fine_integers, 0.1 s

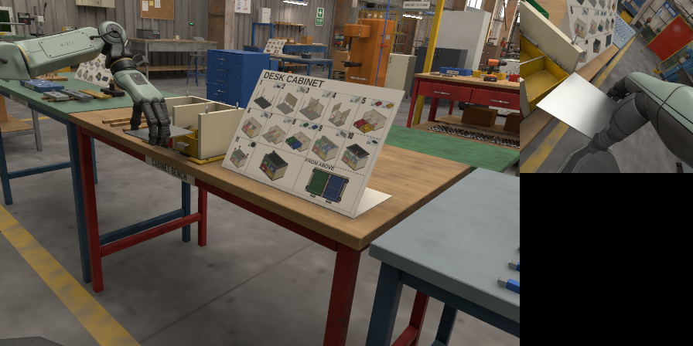R 472 -54 953, 0 1 -100, 21 -98 -1, 102, tips 19 -7 149, 27 114 151, 5 114 150, -16 114 146. Base. Camera 23 -1021 1233, 62 70 -34, 76 -64 6
47209,-5440,95273,-31095,-3363,8,10183,1947,-672,14919,2671,11434,15082,501,11409,14986,-1611,11418,14559,0,0,0

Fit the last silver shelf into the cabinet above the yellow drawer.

47676,-5346,95158,-31135,-3232,-182,8708,1908,1931,15218,2630,10059,15241,515,10442,14968,-1590,10996,14607,-3,0,1
